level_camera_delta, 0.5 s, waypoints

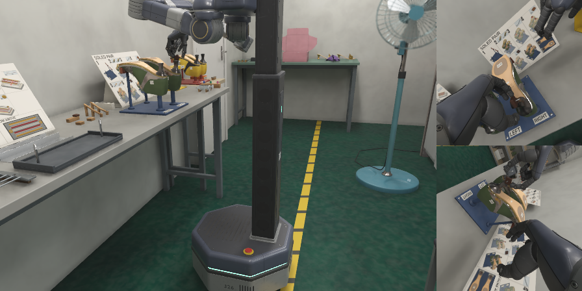R -235 80 1911, -48 86 16, -32 0 -95, 58, tips 15 10 124, 24 84 125, 7 84 126, -10 40 66, -21 39 59. L -202 94 1678, -1 100 3, 94 2 -33, 36, tips 15 -21 124, 23 -72 125, 6 -72 125, -10 -40 66, -21 -39 59. Base. Camera 1203, -1 32 95, 100 3 0

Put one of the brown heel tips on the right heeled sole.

R499500500500500500501t500500500i500500500m500501500r500500500l500500500 L500518498498500498501t500500500i500498501m500500500l500500500
